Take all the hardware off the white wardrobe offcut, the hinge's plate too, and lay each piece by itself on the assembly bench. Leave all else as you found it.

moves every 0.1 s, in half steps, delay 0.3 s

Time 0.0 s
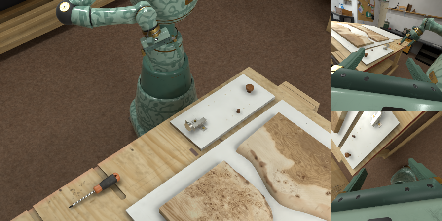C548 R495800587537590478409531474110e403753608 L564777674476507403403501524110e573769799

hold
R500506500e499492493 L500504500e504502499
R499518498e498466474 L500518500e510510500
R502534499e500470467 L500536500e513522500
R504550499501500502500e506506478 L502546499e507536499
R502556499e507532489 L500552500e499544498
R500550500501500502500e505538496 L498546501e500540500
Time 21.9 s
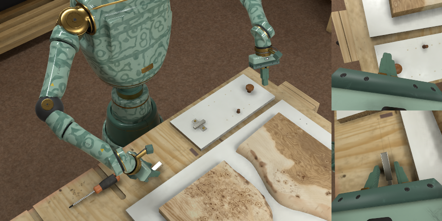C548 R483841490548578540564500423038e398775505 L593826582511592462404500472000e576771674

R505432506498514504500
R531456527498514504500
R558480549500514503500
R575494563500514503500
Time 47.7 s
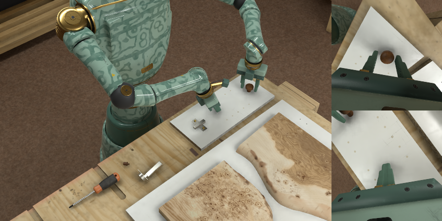C548 R546839561542590512528500404000e458779523 L579836588500600500586500449046e577775659

L502500499501610502500
L502500499500608500500
L502500499500608500500
L501500502500608500500
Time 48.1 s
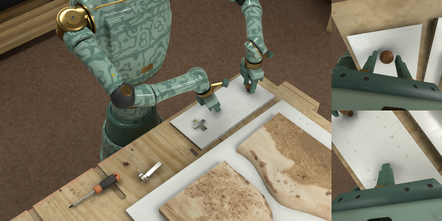C548 R546839561542590512528500404000e458779523 L579836588500600500521500402046e578770659

L501500502500610500500
L502500499500608500500
L502500499500608500500
L502500499502610499500
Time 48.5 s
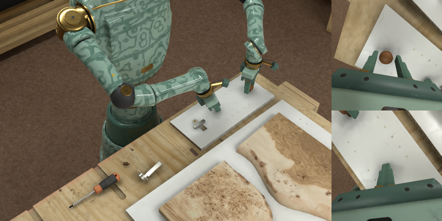C548 R546839561542590512528500404000e458779523 L579836588500600500450500413046e580766658

L502500499502610499500
L500502500501610502500
L500502500501610502500
L502500499500608500500
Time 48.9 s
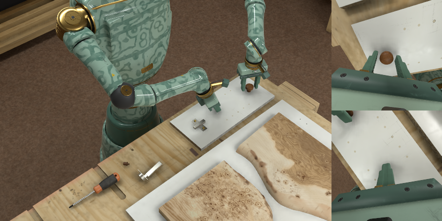C548 R546839561542590512528500404000e458779523 L579836588500600500401500489046e581763657

L502500499500608500500
L501500502502610499500
L502500499502610499500
L502500499501608502500
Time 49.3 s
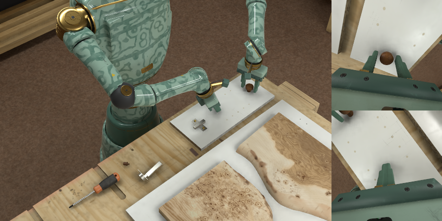C548 R546839561542590512528500404000e458779523 L579837588500600500425500566046e582759656

L500500500501608502500
L502500499502608499500
L502500499502586499500
L502502499500540500500
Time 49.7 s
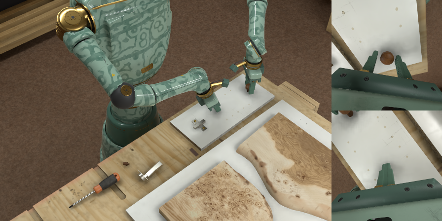C548 R546839561542590512528500404000e458779523 L579837588500600500499500600046e582756655

hold
L501500502
L501500502501498502460
L500500500501500502460
